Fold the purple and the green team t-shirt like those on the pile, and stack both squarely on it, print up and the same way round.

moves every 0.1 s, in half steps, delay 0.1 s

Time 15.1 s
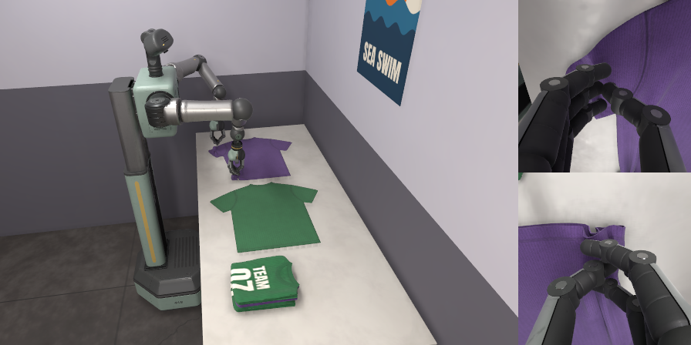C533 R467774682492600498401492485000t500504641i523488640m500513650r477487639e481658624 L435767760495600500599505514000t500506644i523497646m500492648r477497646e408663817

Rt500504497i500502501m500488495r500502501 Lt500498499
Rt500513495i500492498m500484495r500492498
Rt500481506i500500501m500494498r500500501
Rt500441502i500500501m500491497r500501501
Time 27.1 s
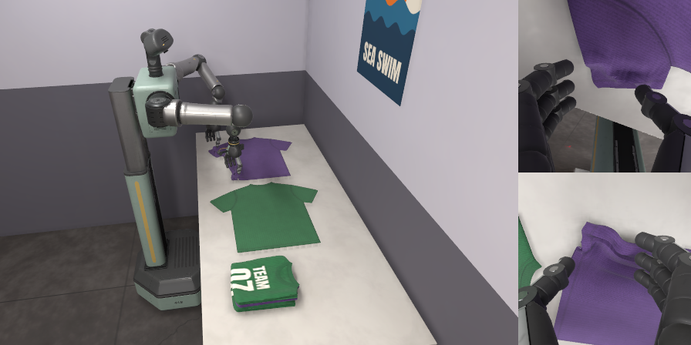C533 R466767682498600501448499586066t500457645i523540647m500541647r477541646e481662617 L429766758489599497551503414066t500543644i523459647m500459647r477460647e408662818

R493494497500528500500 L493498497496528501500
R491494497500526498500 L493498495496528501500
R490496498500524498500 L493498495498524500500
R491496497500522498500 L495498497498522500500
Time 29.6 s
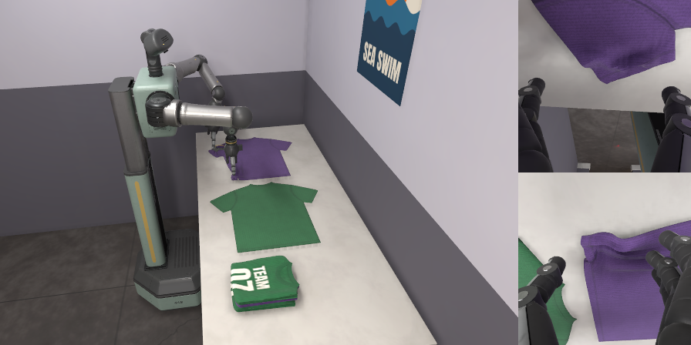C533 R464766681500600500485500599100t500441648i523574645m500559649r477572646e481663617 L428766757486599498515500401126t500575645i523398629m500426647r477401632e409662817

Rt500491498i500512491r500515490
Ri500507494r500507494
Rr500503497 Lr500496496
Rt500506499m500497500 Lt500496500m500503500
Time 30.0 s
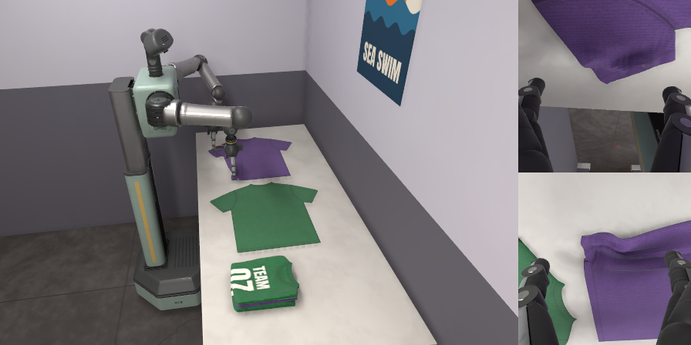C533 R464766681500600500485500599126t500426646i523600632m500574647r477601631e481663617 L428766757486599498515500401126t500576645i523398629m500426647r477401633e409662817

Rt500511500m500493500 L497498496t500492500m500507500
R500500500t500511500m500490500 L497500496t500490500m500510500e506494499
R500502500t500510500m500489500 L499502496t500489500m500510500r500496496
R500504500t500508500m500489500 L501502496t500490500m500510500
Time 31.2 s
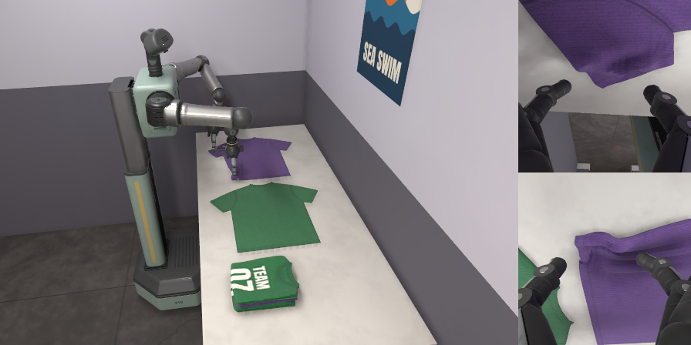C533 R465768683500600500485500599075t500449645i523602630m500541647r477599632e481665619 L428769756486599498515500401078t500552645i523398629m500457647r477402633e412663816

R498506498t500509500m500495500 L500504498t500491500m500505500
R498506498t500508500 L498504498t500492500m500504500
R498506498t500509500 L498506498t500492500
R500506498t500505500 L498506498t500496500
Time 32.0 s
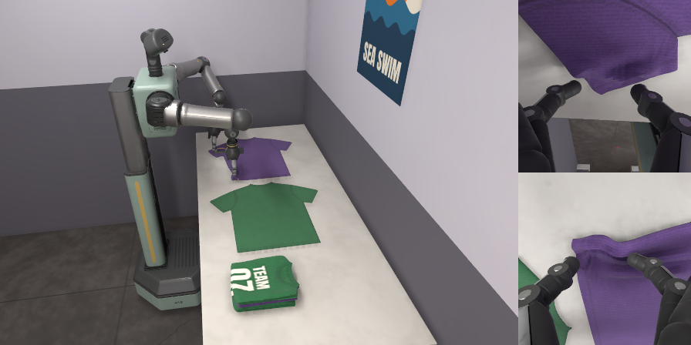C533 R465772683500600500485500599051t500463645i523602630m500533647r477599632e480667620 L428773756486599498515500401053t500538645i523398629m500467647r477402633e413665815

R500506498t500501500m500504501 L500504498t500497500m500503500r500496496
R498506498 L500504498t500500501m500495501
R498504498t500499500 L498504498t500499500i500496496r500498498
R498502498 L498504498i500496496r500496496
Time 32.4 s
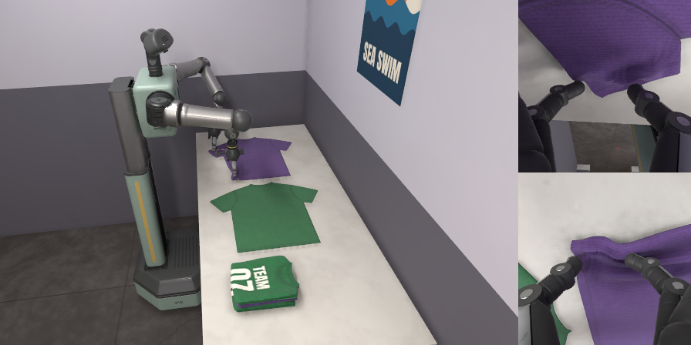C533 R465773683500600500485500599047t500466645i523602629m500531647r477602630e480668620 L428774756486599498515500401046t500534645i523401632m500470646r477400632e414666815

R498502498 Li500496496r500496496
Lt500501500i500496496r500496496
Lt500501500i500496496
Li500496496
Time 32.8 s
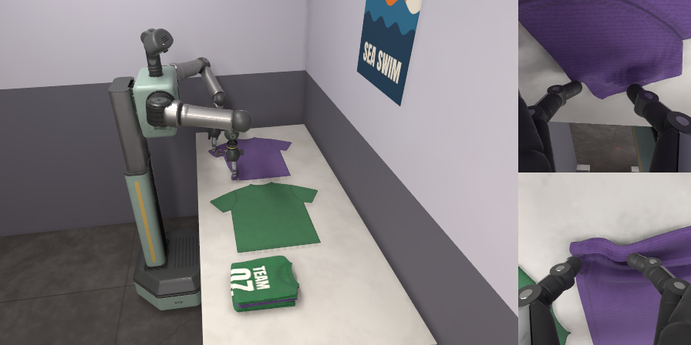C533 R465774683500600500485500599049t500465645i523602629m500533647r477603629e480669620 L428775756486599498515500401049t500535645i523401633m500467647r477400632e414666815

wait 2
L498500498
R500502498 L497502496i500496496
R500504498 L497502496
R498504498 L500502498
R498502498 L498502498i500496496
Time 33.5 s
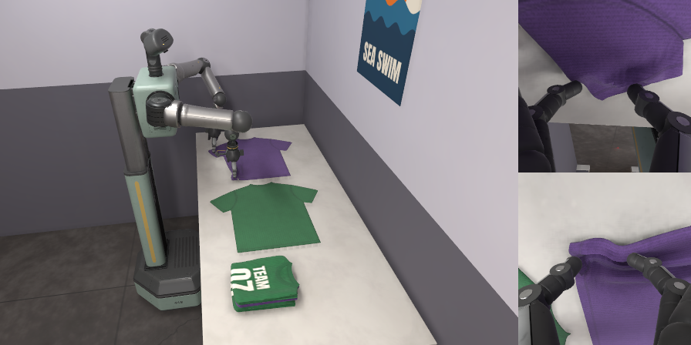C533 R465775683500600500485500599049t500465645i523602629m500533647r477603629e480669620 L428775756486599498515500401049t500535645i523402633m500467647r477400632e414666815

R497502496 L498502498
R497504496 L498502498
R500504498 L498504498i500496496
R500504498
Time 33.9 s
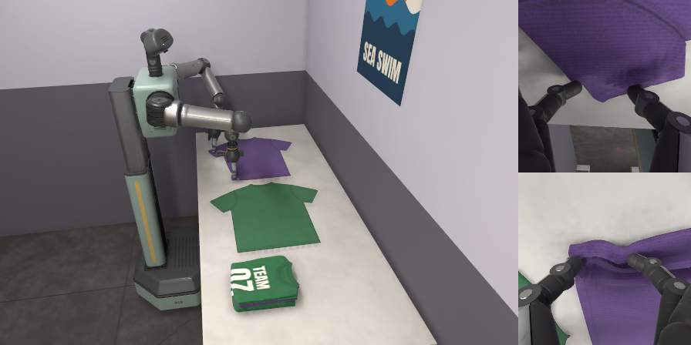C533 R464776683500600500485500599049t500465645i523602629m500533647r477603629e480670620 L428776756486599498515500401049t500535645i523402633m500467647r477400632e414667815

L498502498
R498502498 L498502498
R500504498 L497504496i500496496
R500504498
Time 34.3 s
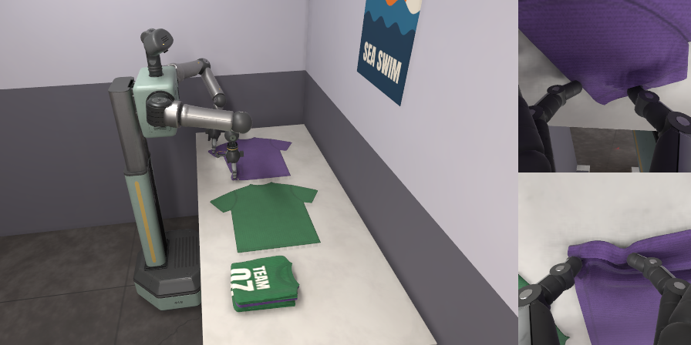C533 R465776683500600500485500599049t500465645i523602629m500533647r477603629e480671620 L428777756486599498515500401049t500535645i523402633m500467647r477400632e414667815

R498504498 L498502498
R498504498 L498502498i500493494
L498504498
R498502498 Li500496496
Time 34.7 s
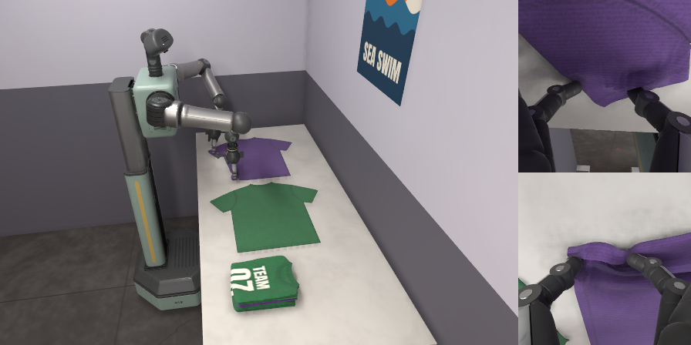C533 R465778683500600500485500599049t500465645i523602629m500533647r477603629e480671620 L428778756486599498515500401050t500535645i523400632m500467647r477400632e414668814

R498504498 L498502498
hold
Li500497497
Li500496496
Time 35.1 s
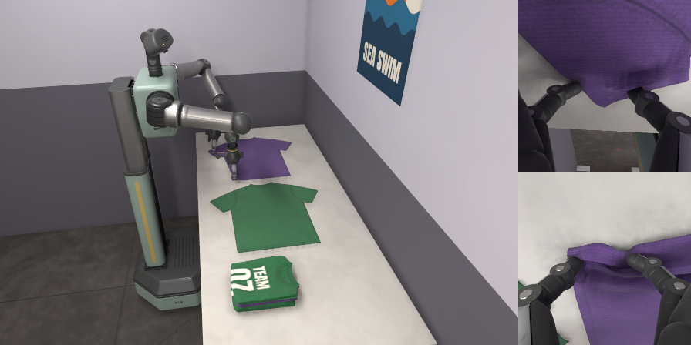C533 R465778683500600500485500599050t500466645i523602629m500533647r477603629e480672620 L428778756486599498515500401050t500535645i523401633m500467646r477400632e414668814

Rm500501500 Li500496496m500499501
Li500496496
Li500496496
R500502498 Li500496496
hold
R498502498
Lm500498501
Li500496496
Rm500499500 Lt500499500m500501500r500497498
R498504500t500504500i500499501m500494499r500498501 Lt500495499i500497497m500507499r500498499
R499504504t500507499i500494505m500489498r500495504 Lt500492499i500500499m500512498r500502501
R497502505t500510498m500487497r500494505 Lt500490498i500503503m500514497r500507505
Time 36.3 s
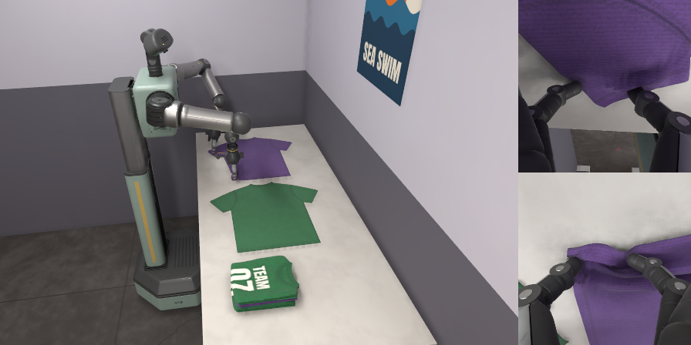C533 R465778683500600500485500599049t500465645i523602629m500532646r477602630e480672621 L428778756486599498515500401048t500534645i523402633m500468646r477399630e414668814

R497502505t500510499i500494505m500488498r500494505 L498502498t500491499i500505504m500512498r500509507
R499502504t500509499i500494505m500491499r500494505 Lt500491498i500505503m500509498r500506504
R499502504t500508499i500494505m500493499r500493505 L498502500t500492499i500505503m500507499r500503502
R497502505t500507499i500493505m500493499r500493504 Lt500492499m500506499
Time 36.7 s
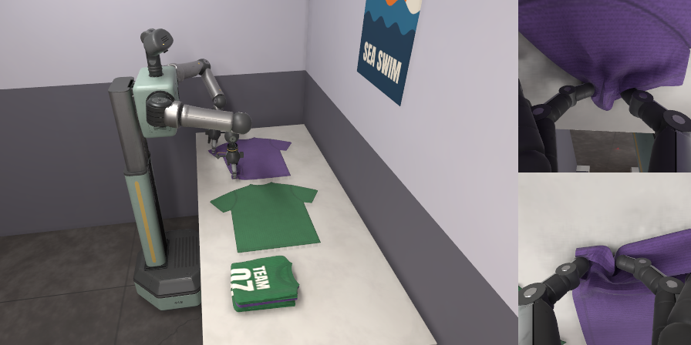C533 R464779684500600500485500599026t500475643i523596635m500519644r477595635e480672622 L428778755486599498515500401025t500525644i523407637m500482644r477410639e414668814

R497502505t500507499i500494504m500494499r500493504 Li500506504m500505499
R499502504m500494499r500493504 Lt500494500i500507504m500504500
R498502502t500505500i500496502r500493504 L498502498t500495500m500504500r500498498
R496502503t500505500i500496502m500496499r500493504 Lt500495500m500504500
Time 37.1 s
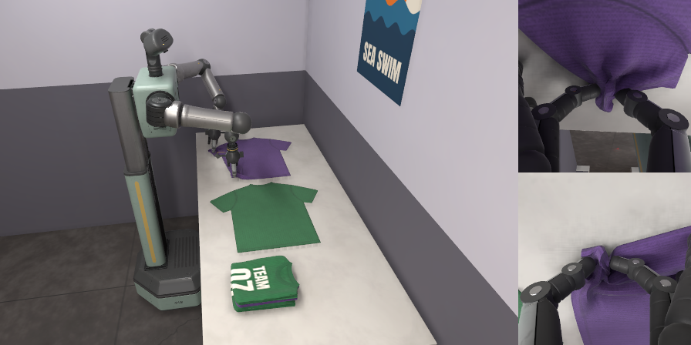C533 R464779686500600500485500599013t500482642i523589640m500512643r477587640e480673623 L428779755486599498515500401013t500519643i523413641m500488643r477414642e414668814

R497502505i500496502m500496500r500493504 L498502500t500495499i500503502m500504499
R499502504t500504500i500495502m500496500r500494503 Lt500495499i500503501m500504499
R499504504t500503500i500495502m500496500 Lt500495499m500504499
R497502505t500504500i500495502m500496499 L498502500t500496500i500502500
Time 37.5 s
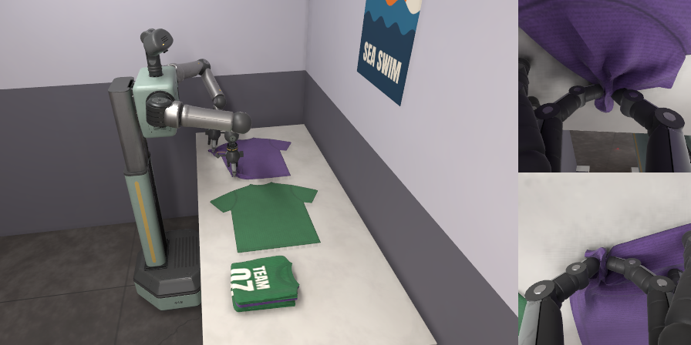C533 R464779687500600500485500599005t500486642i523584642m500508643r477580644e480673624 L428779755486599498515500401005t500514642i523418644m500492643r477416643e414668814

R496502503i500496502m500496499 Li500504502
Rt500504500m500495499 Lt500496500m500504499
L498504500
Rt500504499m500494498 Lm500505499
Rt500505499 Lt500496499
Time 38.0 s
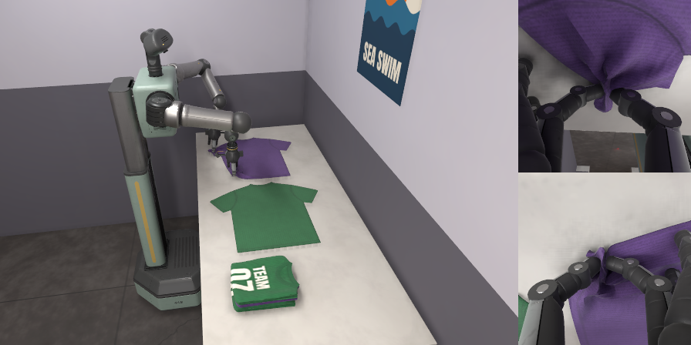C533 R464779688500600500485500599002t500488643i523578645m500508644r477578645e479673625 L428779755486599498515500401002t500512643i523420644m500493643r477416643e414668814

Rt500504499m500495498
Rt500503500m500497499 Lt500495499m500506498
Rt500504499m500494498
Rt500505499
Rm500493497
hold
hold
Rt500505498
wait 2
R498500498 L498498502
R498496498500500502500 L500490502
R497490496501500504500 L504476501500500502500m500507498
R497482496501500504500 L506466499t500495498
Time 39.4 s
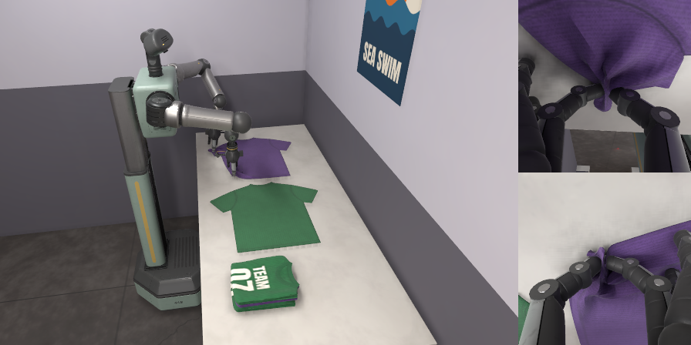C533 R464778688499600500485500599002t500488643i523578645m500508644r477578645e480673625 L428778756486599498515500401002t500512643i523422645m500493644r477416643e414668814

R497480494501500504500 L506464499500500502500t500497499m500503499
R499480496501500504500 L508464501t500499500i500497498m500501500r500493496
R501480496499500504500 L510464502500500502500i500494497r500492494
R502480498499500504500 L512464502t500498500i500493496m500501500r500491494
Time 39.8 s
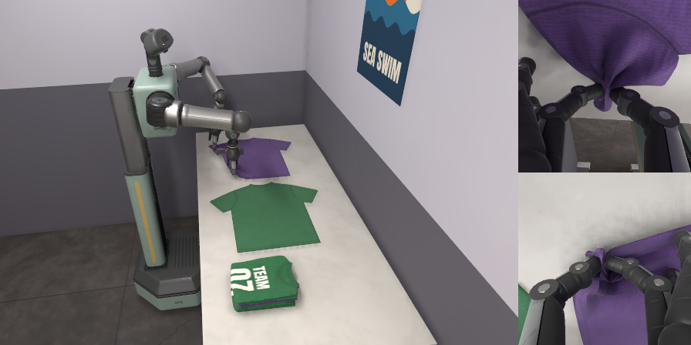C533 R464775687496600500485499599002t500488643i523578645m500508644r477578645e480671623 L430771756485599498515500401002t500512644i523422645m500493644r477416643e413664815

R504480497499500504500 L514466502500500502500i500493496
R503482495501500504500 L516468501500500502500r500493495
R503486495501500504500 L514474500500500502500i500497498
R501490496 L508482499t500497499i500498499m500502499
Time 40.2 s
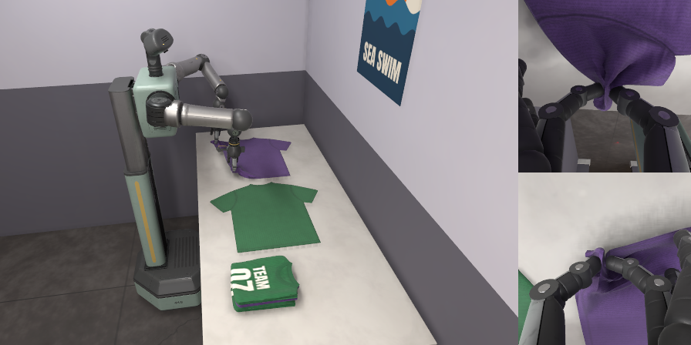C533 R464771687493600499485500599002t500488643i523578645m500508644r477578645e480668622 L433763757484599498515500401003t500512644i523414641m500492645r477410639e413661815

R502494498500500502500 L504490499
hold
L500500498
hold
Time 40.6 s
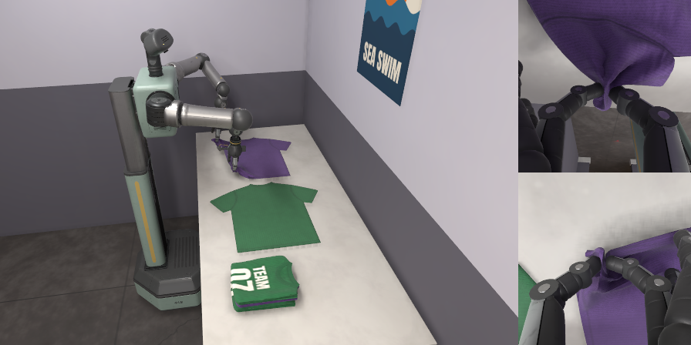C533 R465769687491600499485499599002t500488643i523578645m500508644r477578645e480668621 L434761757483599498515500401002t500512644i523412640m500492645r477409639e413659815

hold
L498498498
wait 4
R498496498 L502494498
R500494498 L504490499500500502500
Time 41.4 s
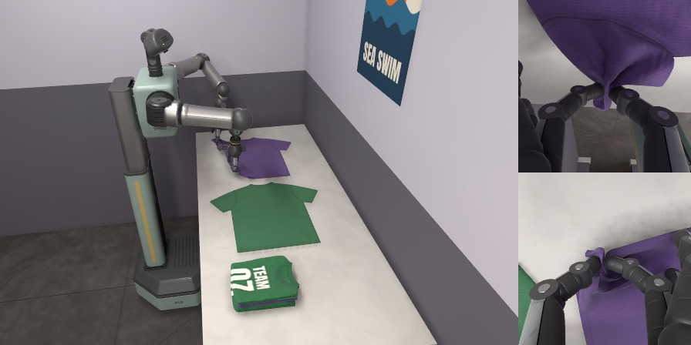C533 R465769687491600499485499599002t500488643i523578645m500508644r477578645e480668621 L434761757483599498515500401002t500512644i523412640m500492645r477409639e414659815

R502492498498500502500 L506486499
R502492498 L508482499
R502490500500500502500 L512478500
R504488497500500502500 L514476502498500502500e508474497
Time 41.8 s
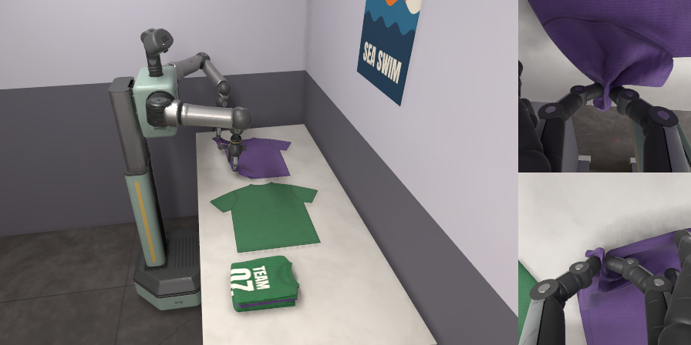C533 R465768687490600499485500599002t500488643i523578645m500508644r477578645e480667622 L436759758482598498515501401002t500512644i523412640m500492645r477409639e414658815

R506486497499500504500e503482504 L519472503e513462494
R508484499499500504500e501476508 L523468503500500502500
R508482501499500504500e502474510 L525466504500500502500
R508484499499500504500e503476506 L525468504e511474492
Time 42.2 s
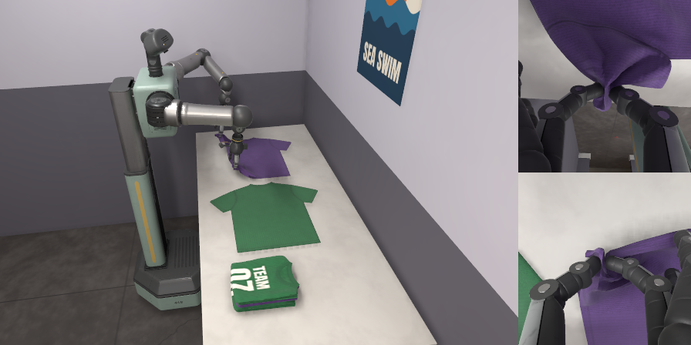C533 R467765687488599498485500599002t500488643i523578645m500508644r477578645e481664622 L440753759481598497515500401002t500512644i523412640m500492645r477409639e416652814

R508484499499500504500e498482502 L527470504498500502500e514468488
R510484498501500504500e500486500 L529468504499500504500
R510486498499500506500e498494502 L531468503501500504500
R512486498499500506500e501494504 L533470505501500504500e522472482
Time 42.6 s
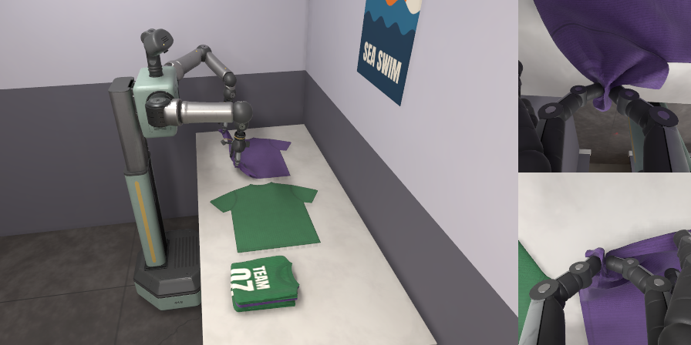C533 R469762687484599498485500599002t500488643i523578645m500508644r477578645e481659623 L447747760479598496515500401002t500512644i523412640m500492645r477409639e418646812

R512486500499500506500 L533472507499500506500e525470478
R512484498499500506500 L533470507e523476478
R512482500499500506500 L535470507501500504500e523476480
R512486500499500506500e500484510 L535474507501502504500e528474473
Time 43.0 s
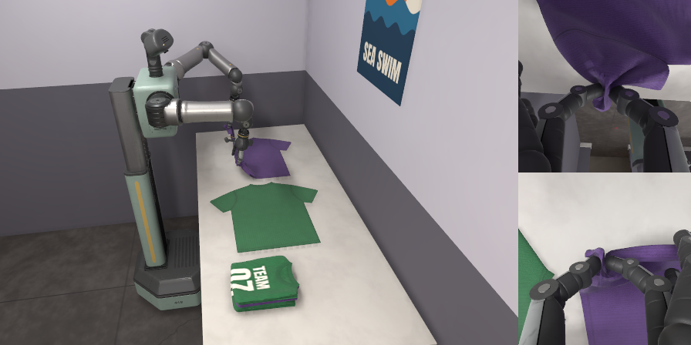C533 R472759688479598497485500599002t500488643i523578645m500508644r477578645e481658623 L454741762475597496515500401002t500512644i523412640m500492645r477409639e422640809

R514488500499500506500e498478514 L535480505499500504500e530468469
R514488500499500506500e498480514 L535484505499500504500e530478471
R514490500499500506500e500492512 L533490507501500504500
R514492500499500506500e500498512 L533498507501500504500
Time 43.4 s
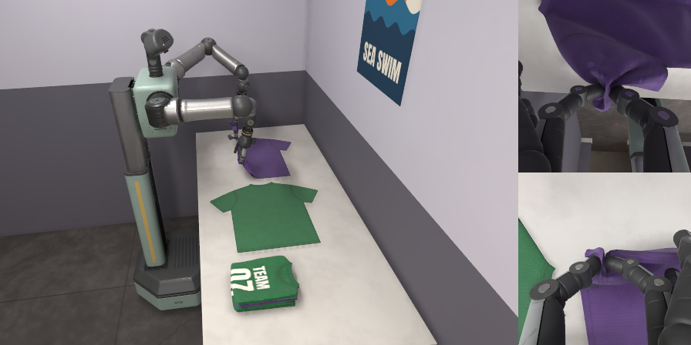C533 R475757688475597496485500599002t500488643i523578645m500508644r477578645e481654626 L462736763472596495515500401002t500512644i523412640m500492645r477409639e427634803

R512496498499500506500e500502512 L533508505499500504500
R512500498499500504500e500502514 L531514505499500504500
R512506498499500504500e501504516 L531522503501500506500
R514508498501500506500 L533526503501500504500
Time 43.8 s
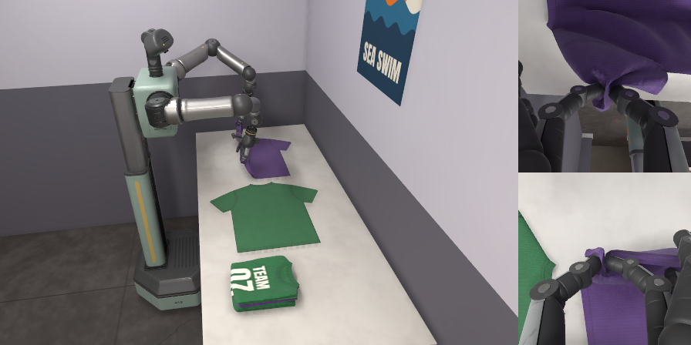C533 R478756688470595495485501599002t500488643i523578645m500508644r477578645e481654628 L470738765468595495515499401002t500512644i523412640m500492645r477409639e434635798

R514512498501500506500 L531530503501500504500
R512514500499500504500 L531532505501500504500
R510514500499500504500 L529534504499500504500
R510516498499500504500 L527534504499500504500
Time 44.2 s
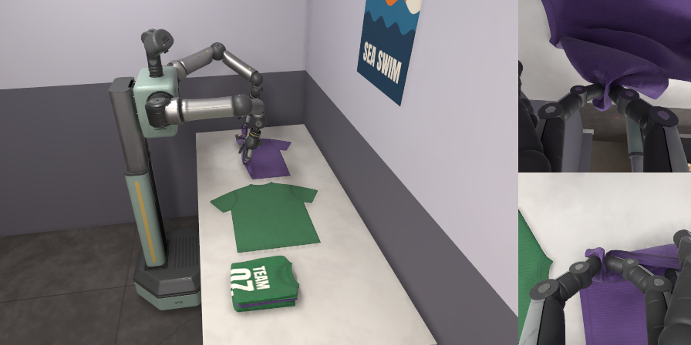C533 R481758689466594495485500599002t500488643i523578645m500508644r477578645e480655631 L477745766464593495515500401002t500512644i523412640m500492645r477409639e442640791

R510516498501500504500 L525532502501500504500
R508514499501500504500 L525532502500500502500
R506514497499500504500 L522532501500500502500
R504516497 L520532501
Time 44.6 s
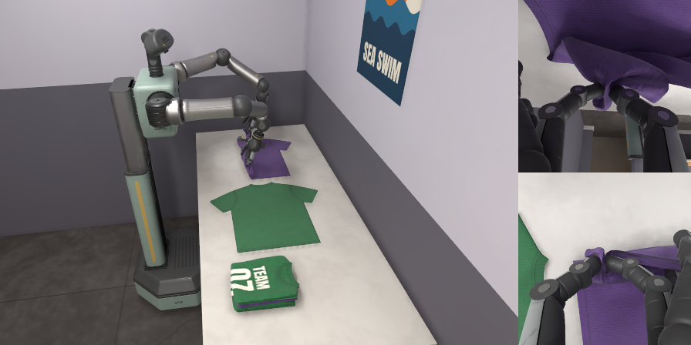C533 R484762689463593494485500599002t500488643i523578645m500508644r477578645e480658634 L484752768461592494515500401002t500512644i523412640m500492645r477409639e449646784

R504516497500500502500 L521532503500500500500
R504514497500500502500 L518534501500500500500
R502514498500500502500 L516534501500500502500
R500516498500500502500 L514532500
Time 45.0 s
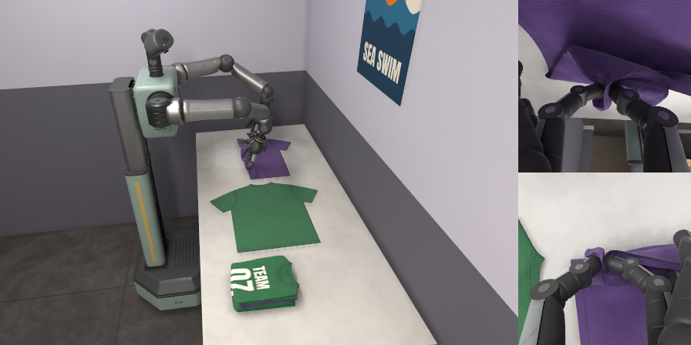C533 R485766689461592494485500599002t500488643i523578645m500508644r477578645e479661638 L488760768460591494515500401002t500512644i523412640m500492645r477409639e453653777

R500514498 L512528500
R500512498500500502500m500492497 L510526500500500500500
R500508498 L508522501
R498508498 L506518499
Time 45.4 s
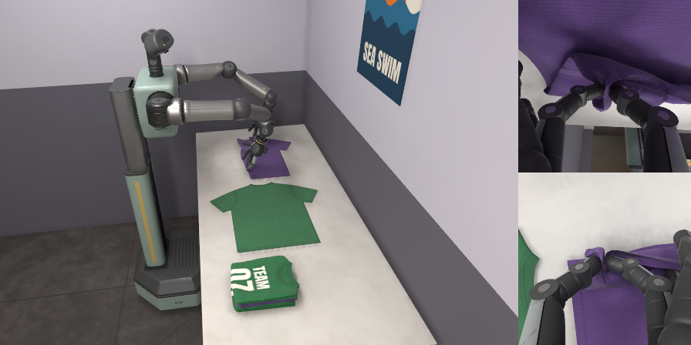C533 R486769689459591494485500599002t500488643i523578645m500508644r477578645e479664640 L492767769458591494515500401003t500512644i523412640m500492645r477409639e457660770

R497506496 L502512498
R497504496498500500500 L500508498
hold
L496500499
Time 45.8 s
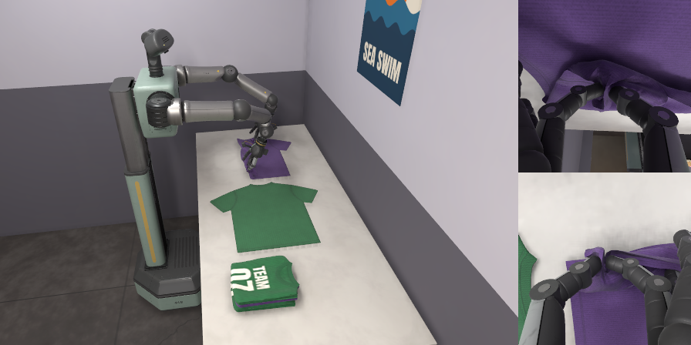C533 R486771689459591494486500599002t500488643i523578645m500508644r477578645e478665641 L493771769459591494515500401003t500512644i523412640m500492645r477409639e458664766

hold
L496498499500500502500
hold
hold
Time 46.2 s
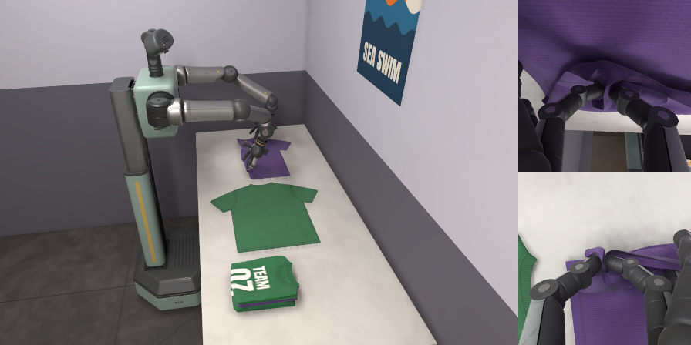C533 R486771689459591493486501599002t500488643i523578645m500508644r477578645e478665641 L493771769458590493515500401003t500512644i523412640m500492645r477409639e458664766

L496496499
hold
hold
R496496499 L494492499
R496492499 L491486497502500498500
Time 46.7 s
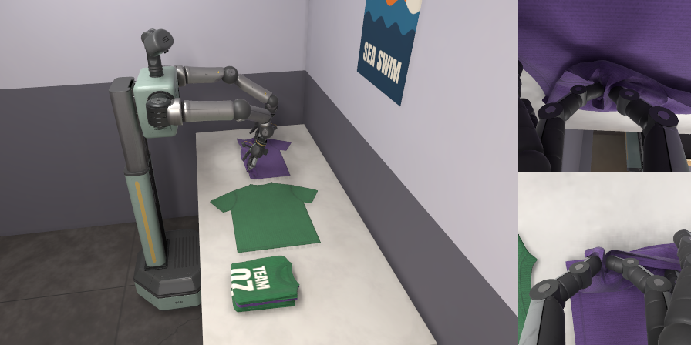C533 R486771689459591493486501599002t500488643i523578645m500508644r477578645e478665641 L493771769458590494515500401003t500512644i523412640m500492645r477409639e458665765

R494488499502500498500 L490480498
R494486499 L485476496
R491484497502498498500 L483468497500500498500
R490482498 L481464495
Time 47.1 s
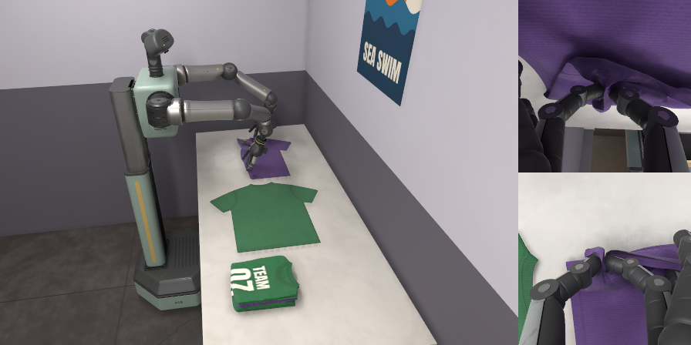C533 R485769689459591494486500599002t500488643i523578645m500508644r477577645e479664640 L492767769459591494515500401003t500512644i523412640m500492645r477409639e457660770

R488480500502500498500 L479462495502498498500
R488480500501500496500 L477460494502498498500
R488482498 L475458494500500498500
R484482499502500498500 L473460494500500498500
